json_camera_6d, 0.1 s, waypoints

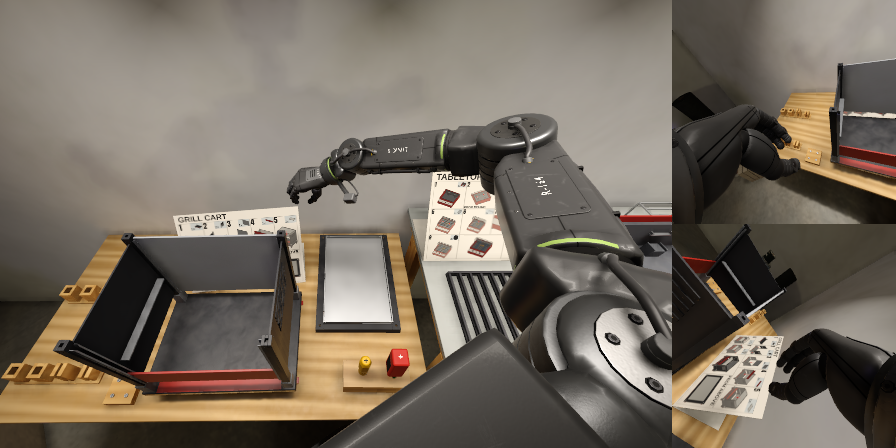R -84 -62 731, -21 44 88, -98 -8 -19, 21, tips 12 22 104, 18 57 105, 3 56 105, -10 57 102, -23 59 92. L -539 291 311, 25 44 86, 69 54 -47, 23, tips 13 -21 104, 18 -57 105, 3 -56 105, -10 -58 102, -23 -59 92. Base. Head -29 49. Camera 962, 0 -66 -75
{"right": {"position": [-0.084, -0.062, 0.731], "rotation": [0.014, 0.896, -0.444, -0.979, -0.079, -0.190], "gripper": 0.021, "thumb": [0.012, 0.022, 0.104], "index": [0.018, 0.057, 0.105], "middle": [0.003, 0.056, 0.105], "ring": [-0.010, 0.057, 0.102], "little": [-0.023, 0.059, 0.092]}, "left": {"position": [-0.539, 0.291, 0.311], "rotation": [0.676, -0.718, 0.168, 0.694, 0.542, -0.474], "gripper": 0.023, "thumb": [0.013, -0.021, 0.104], "index": [0.018, -0.057, 0.105], "middle": [0.003, -0.056, 0.105], "ring": [-0.010, -0.058, 0.102], "little": [-0.023, -0.059, 0.092]}, "base": [0.000, 0.000, 0.000], "head": [-0.511, 0.851]}

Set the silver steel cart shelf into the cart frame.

{"right": {"position": [-0.023, -0.074, 0.753], "rotation": [0.028, 0.897, -0.441, -0.999, 0.033, 0.002], "gripper": 0.022, "thumb": [0.012, 0.022, 0.104], "index": [0.018, 0.057, 0.105], "middle": [0.003, 0.056, 0.105], "ring": [-0.010, 0.057, 0.102], "little": [-0.023, 0.060, 0.092]}, "left": {"position": [-0.539, 0.292, 0.311], "rotation": [0.676, -0.717, 0.168, 0.694, 0.542, -0.474], "gripper": 0.023, "thumb": [0.013, -0.022, 0.104], "index": [0.018, -0.057, 0.105], "middle": [0.003, -0.056, 0.105], "ring": [-0.010, -0.058, 0.102], "little": [-0.023, -0.059, 0.092]}, "base": [0.000, 0.000, 0.000], "head": [-0.505, 0.851]}
